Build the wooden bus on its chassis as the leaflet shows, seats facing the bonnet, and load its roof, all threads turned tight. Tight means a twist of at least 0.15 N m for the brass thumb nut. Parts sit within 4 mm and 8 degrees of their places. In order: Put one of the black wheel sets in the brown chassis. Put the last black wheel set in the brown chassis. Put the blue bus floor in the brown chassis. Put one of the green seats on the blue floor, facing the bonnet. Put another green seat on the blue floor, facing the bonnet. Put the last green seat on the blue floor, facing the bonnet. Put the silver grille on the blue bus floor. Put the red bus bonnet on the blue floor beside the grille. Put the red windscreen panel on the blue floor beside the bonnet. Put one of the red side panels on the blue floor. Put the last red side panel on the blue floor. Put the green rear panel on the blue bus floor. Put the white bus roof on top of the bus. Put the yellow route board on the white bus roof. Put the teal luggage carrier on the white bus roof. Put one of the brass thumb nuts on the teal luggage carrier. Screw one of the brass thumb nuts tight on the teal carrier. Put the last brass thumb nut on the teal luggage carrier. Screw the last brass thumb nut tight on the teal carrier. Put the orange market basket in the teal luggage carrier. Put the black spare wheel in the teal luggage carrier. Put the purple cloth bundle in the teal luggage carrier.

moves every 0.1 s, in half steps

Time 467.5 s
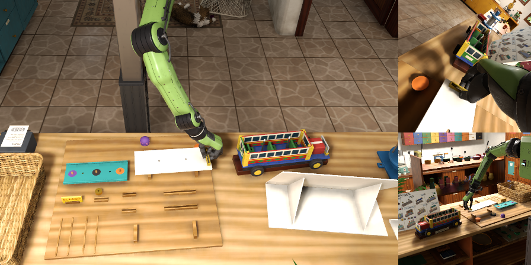C546 R523767483488599498599512510009t514536624i524558625m507561626r490543556e473654496

hold
hold
R504492495500498503500m498485493r500500499
R510484485502494501500
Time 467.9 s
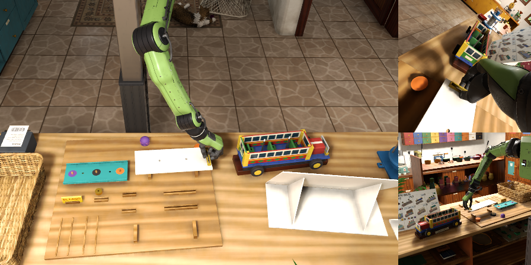C546 R523767482488599499599512511009t514536624i523558625m507561626r490543556e474653496

R526470464500488497500
R539458449497482495500
R550446446497480495500
R558438455498480496500
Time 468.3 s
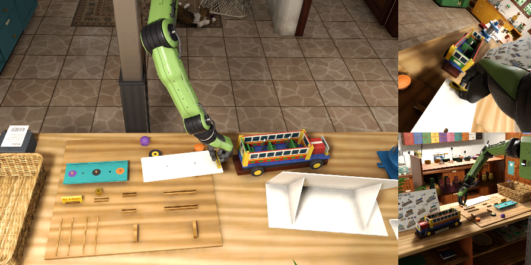C546 R532757472492600497597508524009t515536624i523559625m505561626r490543556e480650494

R566438473500482497500
R572444497500484500500
R579456522499488502500
R583466541497494500500
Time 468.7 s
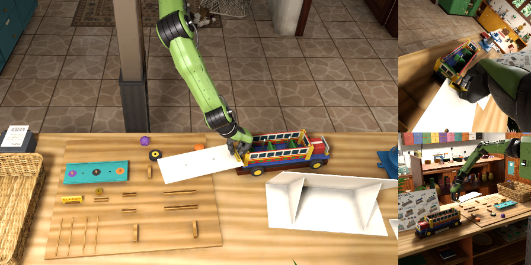C546 R546747471493600496594508534009t514536624i523559625m505561626r490543556e492643494

R583474551
R580476557497504500500
R576474562499508502500
R574470565502510501500
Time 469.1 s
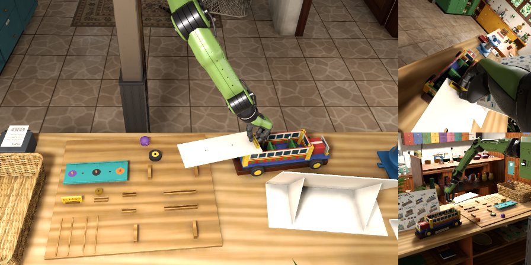C546 R565741485493600495595508531009t514536624i523559625m505561626r490543556e503636495

R565468568510512501500
R557466569516514500500
R539470556518514500500
R525474538516512500500
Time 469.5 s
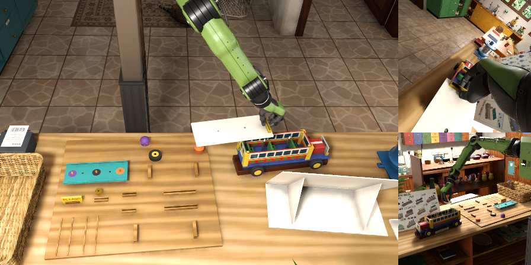C546 R575735497493600505597506523009t514536624i523559625m505561626r490543556e510631497

R511486521
R505494507503502500500
hold
hold
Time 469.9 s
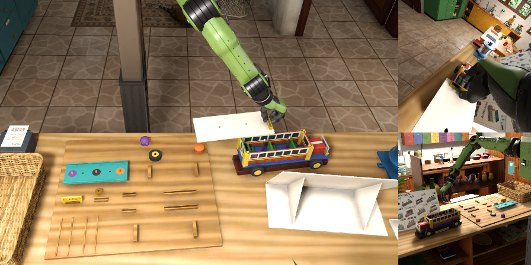C546 R576734500493599509598505520009t514536624i523559625m505561626r490543556e510630497

B501500500
B508500500
B521500500
B537500500
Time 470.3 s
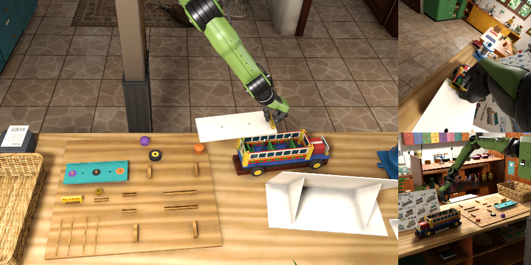C546 R580733500494599509598504520009t514536624i523559625m505561626r490543556e514630498

R511504502 B549500500
B557500500
B560500499
B558500499
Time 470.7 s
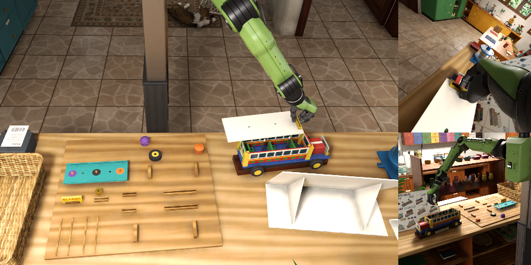C546 R606734502493599509598505520009t514536624i523559625m505561626r490543556e537630499

B550500499
B539500500
B525500500
B511500500
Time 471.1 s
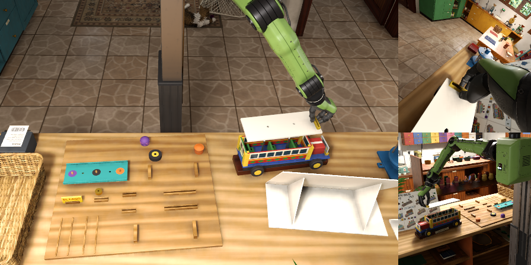C546 R621734503493599509598505520009t514536624i523559625m505561626r490543556e554630500

hold
hold
hold
hold
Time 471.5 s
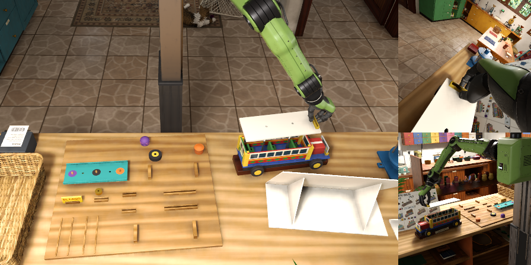C546 R619733503494599509598504520009t514536624i523559625m505561626r490543556e554630500

hold
hold
Rt502524490i499492497m500485492
hold
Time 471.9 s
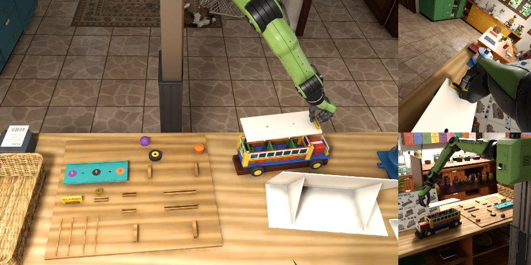C546 R620734503493599509598505520009t514536624i523559625m505561626r490543556e554630500

hold
R502502501497502500500
R503516503485508502500
R500526506473512503500
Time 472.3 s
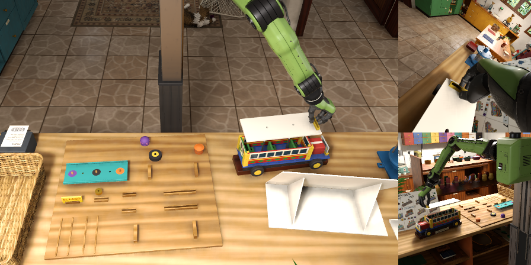C546 R620736502493600502599506516009t514536624i524559625m505561626r490543556e555629501

R499520507479508503500
hold
hold
hold
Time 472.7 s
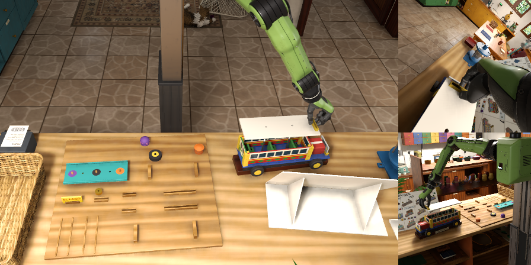C546 R620738503493600496599508513009t514536624i524559625m505561626r490543556e558628502

R501496498501494498500
R503492500504490498500
R503492503503492500500
hold
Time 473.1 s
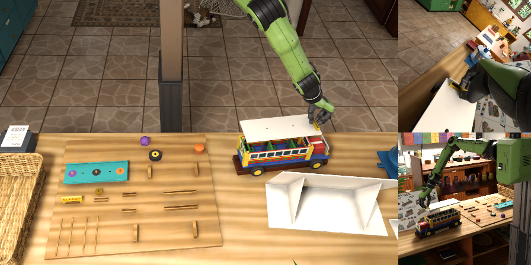C546 R620736503494600498598506518009t514536624i524559625m505561626r490543556e556629501

hold
hold
R500504500
R500518500e500518500
R500534500e500534500
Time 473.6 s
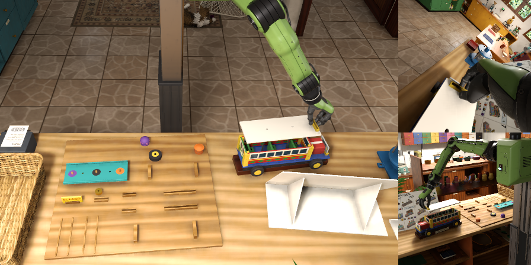C546 R620739503494600497598506518009t514536624i524559625m505561626r490543556e556630501

R500544500e502542501
R503544500e502542501
R503534500e502534501
Re502516501
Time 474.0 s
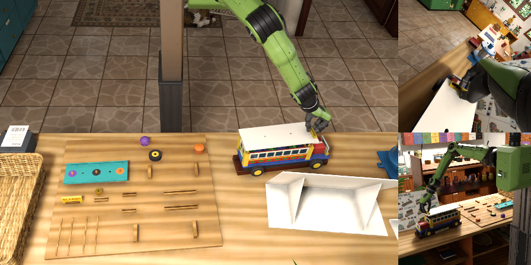C546 R621747503494600498598506518009t514536624i524559625m505561626r490543556e556639501

hold
hold
hold
hold
R500502500
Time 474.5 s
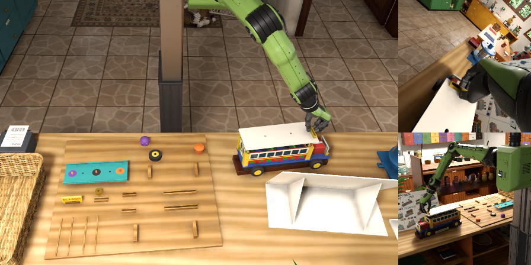C546 R621747503494600497598506518009t514536624i524559625m505561626r490543556e556639501

R500508500e502508501
R502518501e500520500
R502522501e500524500
R502514501e502514501
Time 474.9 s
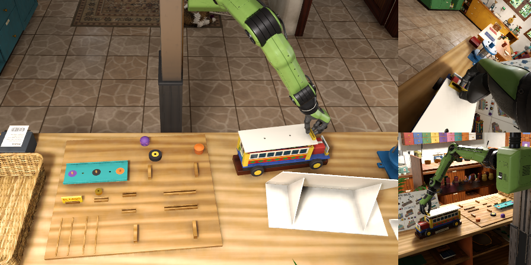C546 R620750503494600498598506518009t514536624i524559625m505561626r490543556e556643501

hold
hold
hold
hold
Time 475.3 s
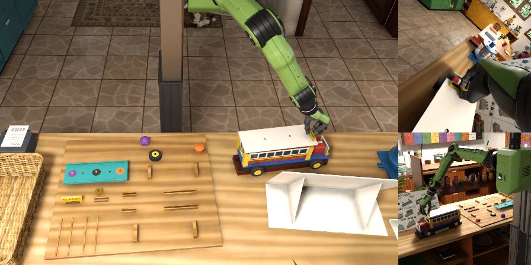C546 R621750503494600497598506518009t514536624i524559625m505561626r490543556e556643501

Rt503523491m500484491
R500504500
R500512500e502512501
R502516501e500516500
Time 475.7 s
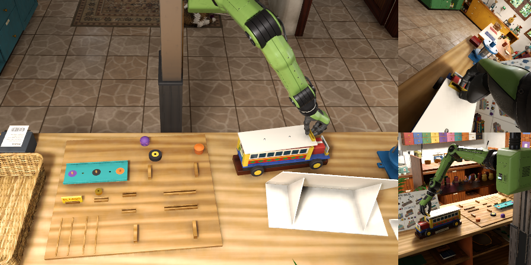C546 R620752503494600497598506518009t515536624i524559625m506561625r490543556e556644501

hold
R500502500
hold
hold
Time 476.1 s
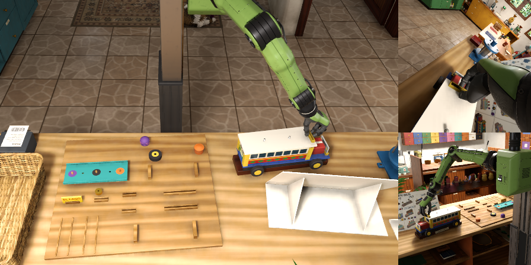C546 R620753503494600498598506518009t515536624i524558624m506561625r490543556e556645501

hold
hold
R502504501t502524490i498494498
R502508501
R500508500
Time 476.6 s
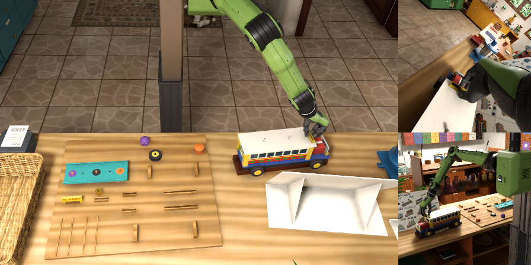C546 R621754503494600497598506518009t515536624i523558624m506561625r490543556e557646501

R500504500
hold
hold
hold
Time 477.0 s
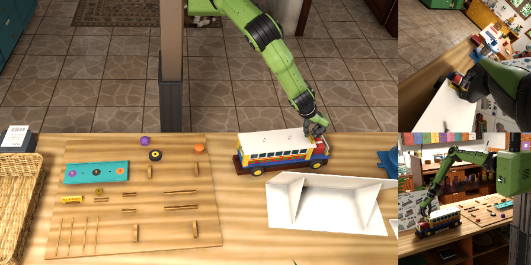C546 R620754503494600498598506518009t515536624i523558624m506561625r490543556e557647501

R500502500500500500500t501512496i500497499m500492496
Rt499500500i500499500m500499500
Rt500498500i500502500m500502500
Rt500498500i500503500m500503500
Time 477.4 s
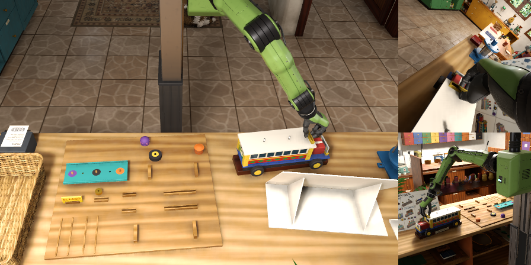C546 R621754503494600498598506518011t514534625i523559625m506561625r490543556e556647501

Rt500497500i500504500m500505500
Rt500491499i500508500m500508500r500499503
Rt500490500i500506501m500505500r500499505
Rt501493500i501505501r500499505
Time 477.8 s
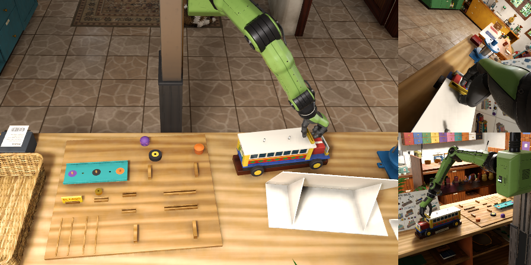C546 R620755503494600498598506518028t514525624i523567625m506569625r490542559e556647501

Rt501498500r500499506
Rr500499505
Rt500501500r500499504
hold
Rr500500501
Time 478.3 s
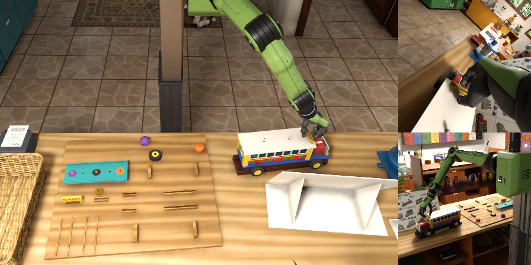C546 R620755503494600498598506518028t515525624i524568626m506569625r490540566e557647501

Rr500500501
hold
R500496503
R500488503e500490500
R500484500e500486500
Re498490499
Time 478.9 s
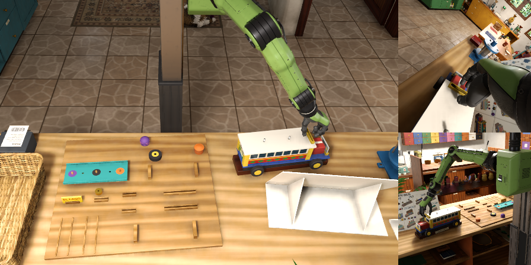C546 R621753503494600498598506518028t515525624i524568626m506569625r490540566e557645501

hold
hold
hold
hold
R502492501506496500500
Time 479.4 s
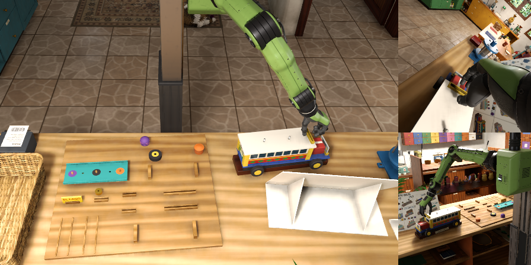C546 R621753503494600498598506518028t515525624i524568626m506569625r490540566e556645501

R503484500511494499500t500504500i500497500m500496500
R507474495514488499500t500506499i499497499m500497499
R512462492515484498500t500503500i500497500m500497500
R524456491507482495500t500507498i499496499m500497499r500500499
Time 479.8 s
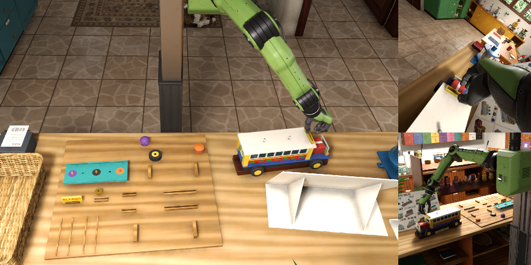C546 R622747502495600507596503527021t515530624i523565625m506565625r490540566e555645501

R526458491498482493500t500499500i500501500m500501500r500499500
R508472497506488500500i500501500m500500501r500500501
R485488502517498507500m500501501r500500501
R475496504523504510500
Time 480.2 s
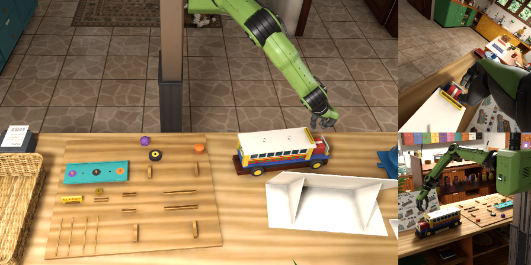C546 R624741502494599512594501534021t515529624i523565625m506565626r490540567e556643501

R476498506522506508500
R488498505513504506500
hold
hold
